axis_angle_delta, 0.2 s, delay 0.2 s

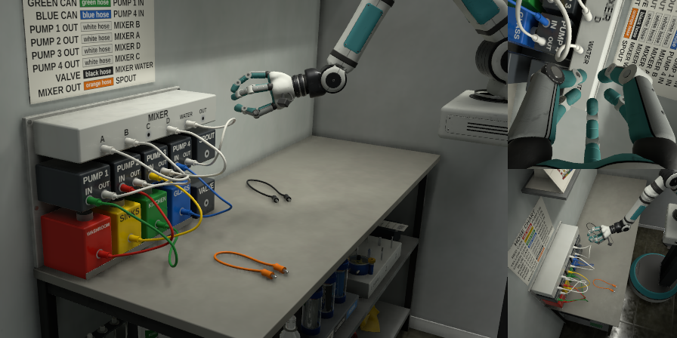R 664 324 364, 86 43 -25, 47 -53 70, 36, tips 0 -26 147, 25 -8 147, 15 21 146, -15 21 147, -24 -8 146. Base. Camera -110 1666 641, 45 -84 -29, -88 -48 3

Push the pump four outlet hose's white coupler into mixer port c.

position: 2.0 2.4 2.7; rotation: 0.85 0.43 -0.29 31.2; gripper: 3.7; thumb: 0.0 0.0 0.0; index: 0.0 0.0 0.0; middle: 0.1 0.0 0.0; ring: 0.0 0.0 0.0; little: 0.0 0.0 0.0
base: 0.0 0.0 0.0
